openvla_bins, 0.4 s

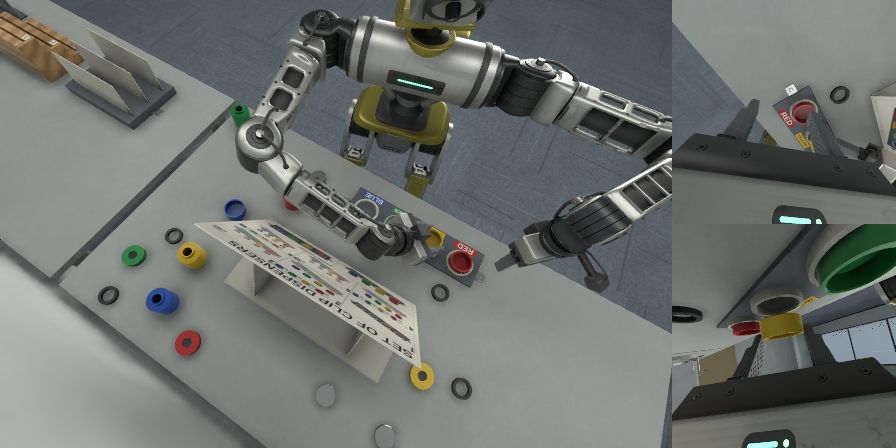R 234 34 745, 75 1 66, -32 -87 37, 52. L 384 80 652, -4 41 91, -97 20 -13, 67. Base. Camera 744, 4 -41 -91

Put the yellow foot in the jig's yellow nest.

127 134 141 128 128 128 99 128 128 128 128 128 128 155 128 128 128
